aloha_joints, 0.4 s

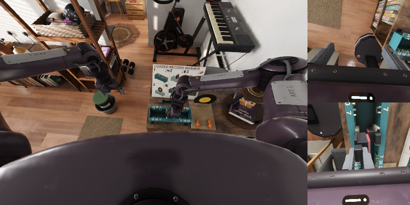R joints 80 38 -116 109 -61 -17 -107, 371 -145 949, 0 0 -100, 100 -9 0, 17. L joints 96 47 -113 100 -71 1 142, 477 236 1052, 0 0 -100, 0 -100 0, 110. Torso joints 917. Base. Camera 120 -2 1608, 45 -2 -89, -5 -100 0
[1.670, 0.824, -1.974, 1.737, -1.232, 0.012, 2.472, 1.00, 1.395, 0.662, -2.020, 1.895, -1.072, -0.304, -1.864, 0.15, 0.917, 0.000, 0.000, 0.000]

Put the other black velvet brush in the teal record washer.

[1.670, 0.824, -1.974, 1.737, -1.232, 0.012, 2.472, 1.00, 1.381, 0.656, -2.026, 1.879, -1.056, -0.312, -1.876, 0.00, 0.917, 0.000, 0.000, 0.000]
